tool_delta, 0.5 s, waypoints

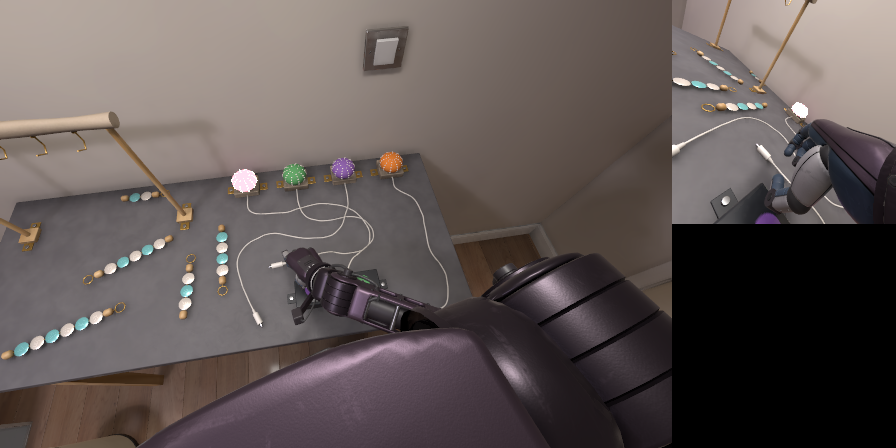R -98 671 236, -26 96 10, -53 -22 82, 16, tips 14 20 90, 14 59 92, 5 37 63, -8 34 55, -18 33 50. Base. Head -24 62. Camera 1532, 0 88 48, 100 0 0

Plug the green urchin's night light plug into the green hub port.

R516528518510524533499t500500500i500500500m500500500l500500500 B500500500
